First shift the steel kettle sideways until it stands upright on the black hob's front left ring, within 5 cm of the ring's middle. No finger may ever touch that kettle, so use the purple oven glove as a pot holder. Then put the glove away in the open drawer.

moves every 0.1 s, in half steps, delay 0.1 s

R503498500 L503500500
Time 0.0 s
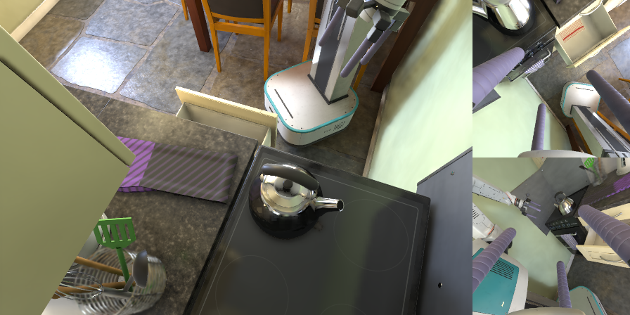C564 R474610497527507404405486472116e497597648 L550624367461590481432486572116e548523462

L499500498500502500500
L492502496497506500496
L481506492493514498500
L468508487491520494496
L457510482488526494500
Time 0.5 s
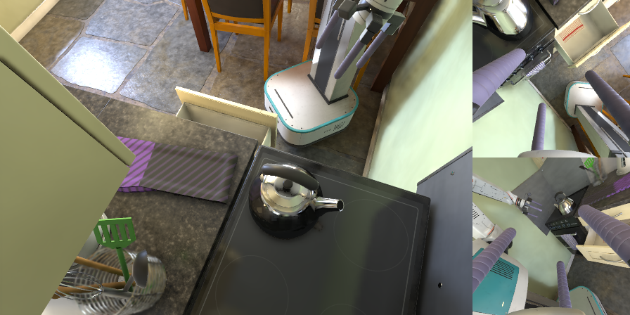C564 R474610497527507404405486472116e497597648 L545625365461590481440491579108e547523461

L450512480487530492496
L448512481487530492500
L448512481485530494497
L448512481485532494500
L450512480485532494496
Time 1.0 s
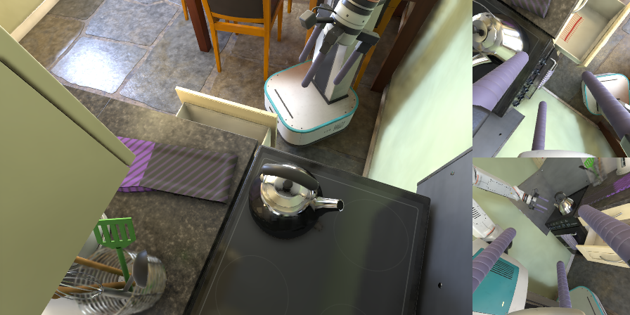C564 R474610497527507404405486472116e497597648 L530629359463591480466506594101e544524457

L450514480486530495500
L448514481486530495496
L448512481485532494500
L450514480486532491496
L450514480486530491500e474516479
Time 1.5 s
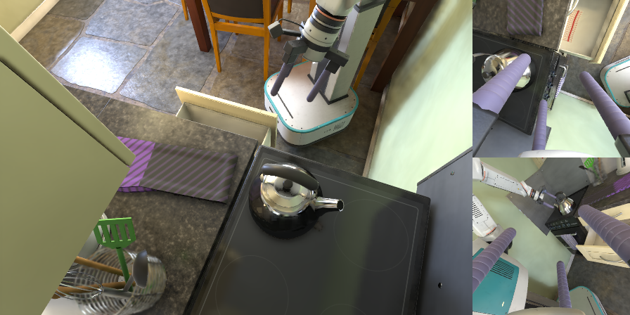C564 R474610497527507404405486472116e497597648 L517633354463591480493519598090e542525453

L452516479486530491496e474516479
L452516479486530491500e478516477
L452518479487530490500
L453518477487530490500
L453518477487530490496
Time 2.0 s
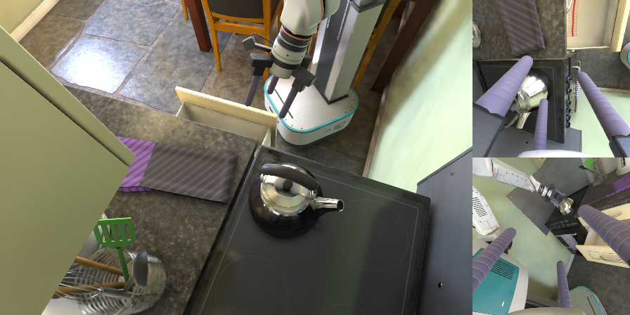C564 R474610497527507404405486472116e497597648 L502638348467592479525530592085e536529446

L453520477486530488500
L453520477486528488500
L453522477486528488500
L455522476485528486496
L457524475485528486500
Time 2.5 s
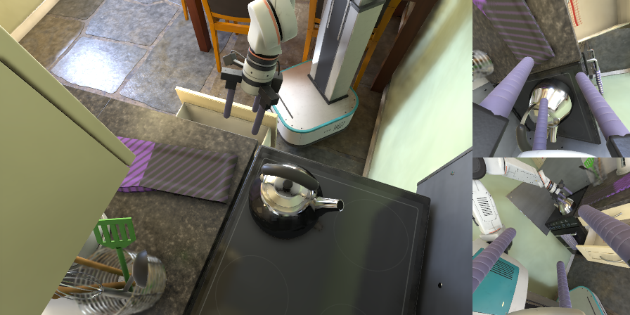C564 R474610497527507404405486472116e497597648 L487645341474593475556536575077e527537440

L455524473486528485500
L457524475485528484500
L457524475485528484497
L457524475485526484500
L458526474485526484500
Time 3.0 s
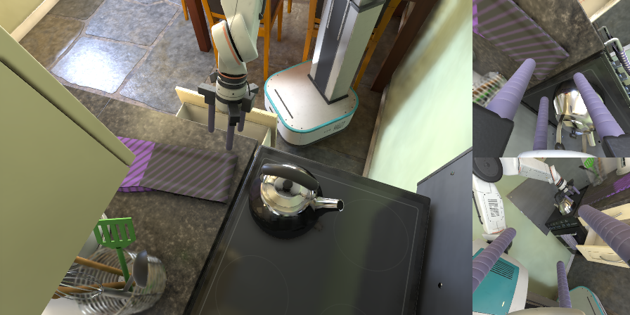C564 R474610497527507404405486472116e497597648 L476652334481593470577533554074e519546436

L455526473486528485500
L455524473486528485496
L459522475486526485500
L463522477486524485500
L471516481490518490500
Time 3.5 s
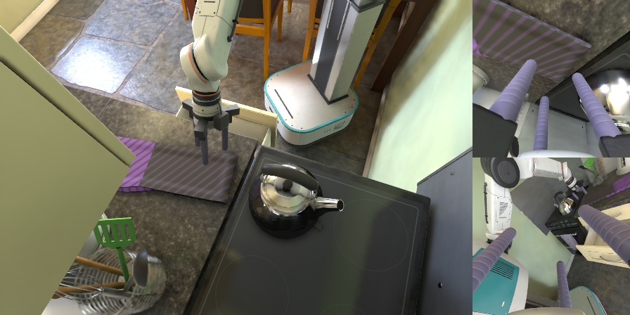C564 R474610497527507404405486472116e497597648 L462660326488592462594523526070e510560432

L482510489494512495500
L492504493496506498500
L499500498497502500500
hold
hold
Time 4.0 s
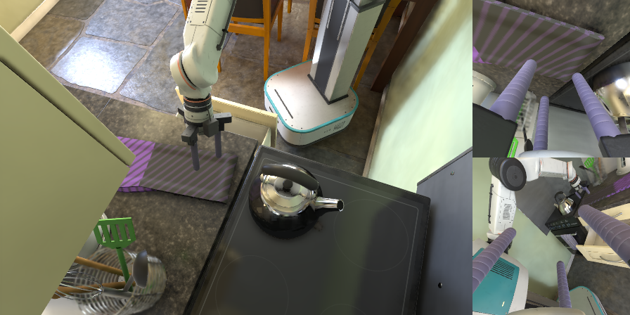C564 R474610497527507404405486472116e497597648 L459661325488591459596521520070e508564431

hold
hold
L504498499
L506496498
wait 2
L502500499
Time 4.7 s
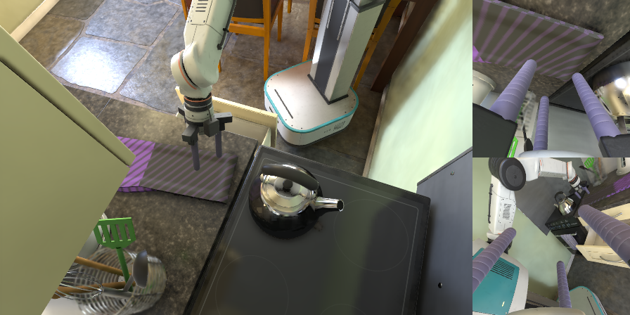C564 R474610497527507404405486472116e497597648 L460661325488591459596521520070e508563431

L501510494
L500522487
L497540475
L493554468
L493558468
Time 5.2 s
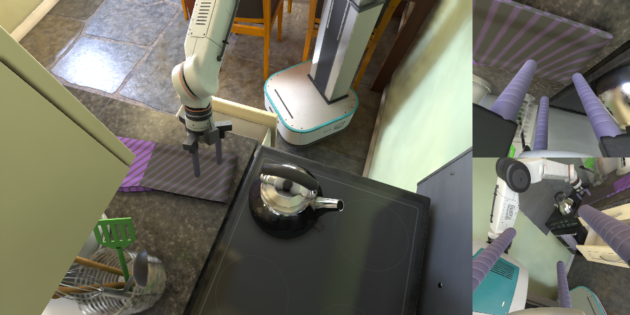C564 R474610497527507404405486472116e497597648 L459668321489591459596521520070e507567427

L493550473
L495536484
L500524493
L502520499
L503518500
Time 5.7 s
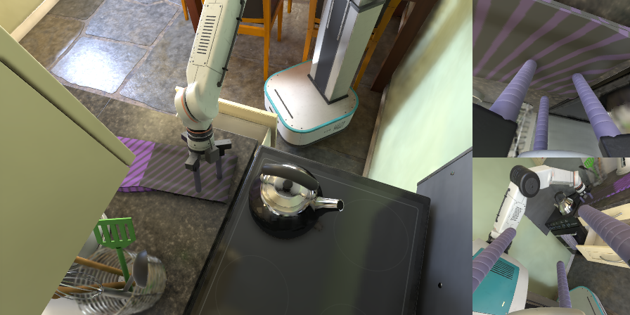C564 R474610497527507404405486472116e497597648 L457679315488591459596521520070e506578420

L503516500
L503516500500500500490
L503516500502500499490
L503516500502500499490
L504516499500500500490
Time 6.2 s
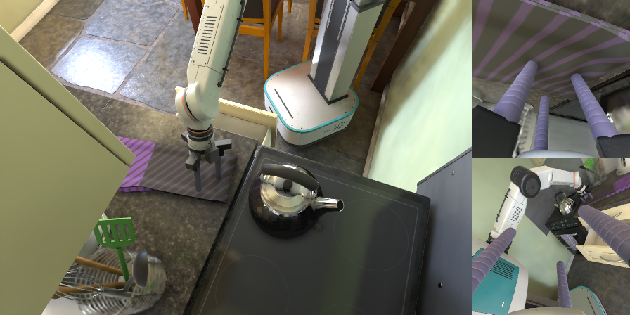C564 R474610497527507404405486472116e497597648 L457679316488591459596521519061e506578420

L506514498500500500490
L506514498500500500490
L505512496500500500490
L503512498502500499490
L504510499502500499490
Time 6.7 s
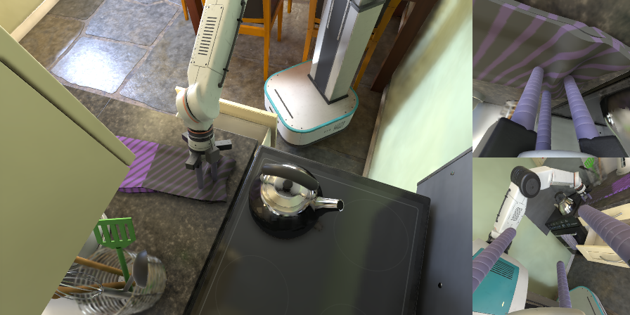C564 R474610497527507404405486472116e497597648 L457680316488590459596521519041e506578420

L504510499500498500490
L504508499500498500490
L504508499500500500490
L503506498500500500490
L504506499500500500490
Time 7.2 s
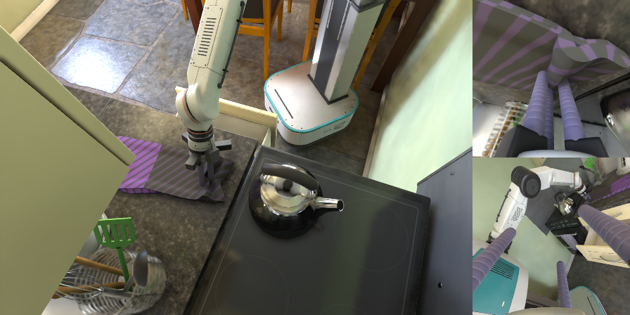C564 R474610497527507404405486472116e497597648 L457680316488591459596521519017e505579420

L504506499500500500493
L504506499500500500493
L504506499500500500494
L504504499500500500494
L503504498502500499494
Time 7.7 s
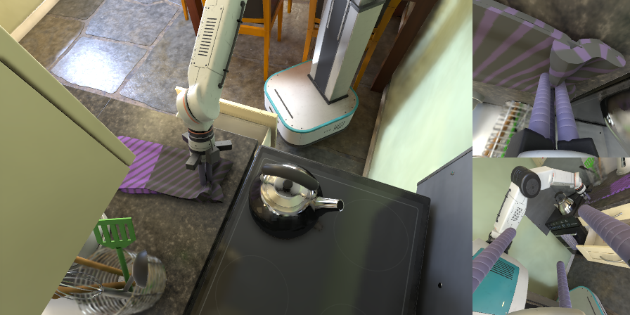C564 R474610497527507404405486472116e497597648 L457680316488590459596521519011e505579420

hold
L504506499
hold
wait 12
L504494499502496503500
L504482499503492508500
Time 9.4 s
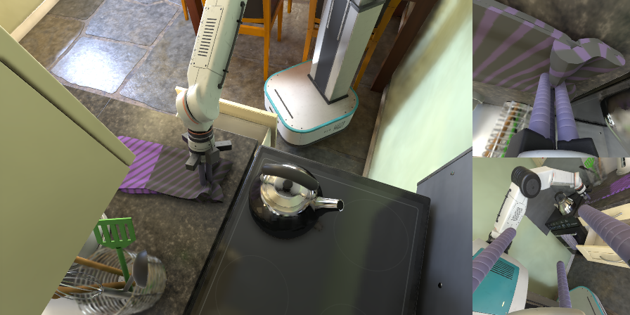C564 R474610497527507404405486472116e497597648 L457680316488591459596521519011e506578419

L503458500504486512500
L501436502505480516500
L500420503506476521500
L500416500507474522500
L499414498508474524500
